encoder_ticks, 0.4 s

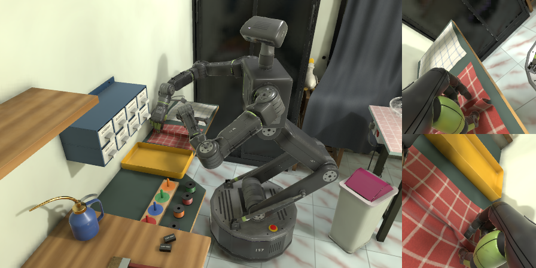R joints 73 36 -83 91 81 -50 -20, 526 -68 733, 13 -5 -99, 33 94 0, 9, tips 14 27 122, 17 57 122, 6 45 63, -10 42 57, -22 41 51. L joints 61 31 -74 111 83 -64 -40, 359 -14 734, 14 -5 -99, 34 94 -1, 11, tips 16 -32 122, 15 -71 125, 6 -44 66, -9 -40 59, -21 -40 54. Torso joints 264. Base. Camera 351 1299 1574, -3 -85 -53, -100 3 0
2884,2457,1099,3088,2968,1482,1819,9,14,27,122,17,57,122,6,45,63,-10,42,57,-22,41,51,2743,2404,1209,3316,2997,1319,1592,11,16,-32,122,15,-71,125,6,-44,66,-9,-40,59,-21,-40,54,264,0,0,2048

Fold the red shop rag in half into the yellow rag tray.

2874,2456,1099,3084,2971,1493,1811,0,17,46,118,17,51,120,6,45,63,-11,42,56,-21,41,52,2739,2405,1203,3310,2990,1316,1589,0,16,-43,119,18,-49,120,6,-45,63,-10,-42,56,-21,-41,51,264,0,0,2049
